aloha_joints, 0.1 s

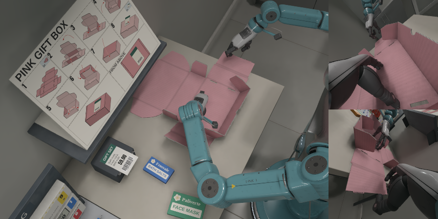R joints 29 46 -21 101 71 -61 -40, 516 -260 28, 16 5 -99, 54 83 12, 29, tips 16 17 107, 16 77 107, 6 44 74. L joints 65 28 -70 85 77 -54 -30, 524 44 15, 2 -3 -100, -25 97 -3, 96, tips 15 12 123, 21 -105 124, 4 -107 125. Torso joints 240. Base. Camera 218 701 1377, 28 -39 -88, -87 -49 -7
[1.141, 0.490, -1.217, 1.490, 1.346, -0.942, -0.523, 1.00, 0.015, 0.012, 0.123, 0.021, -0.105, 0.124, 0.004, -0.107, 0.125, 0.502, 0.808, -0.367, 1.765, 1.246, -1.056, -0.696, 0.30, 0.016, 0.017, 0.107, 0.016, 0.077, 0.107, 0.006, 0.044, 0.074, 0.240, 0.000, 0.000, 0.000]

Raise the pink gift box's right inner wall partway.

[1.137, 0.480, -1.232, 1.464, 1.342, -0.953, -0.531, 0.92, 0.014, 0.003, 0.125, 0.021, -0.106, 0.125, 0.005, -0.091, 0.127, 0.468, 0.791, -0.331, 1.694, 1.368, -1.020, -0.809, 0.29, 0.016, 0.016, 0.106, 0.016, 0.077, 0.108, 0.006, 0.044, 0.074, 0.239, 0.000, 0.000, 0.000]
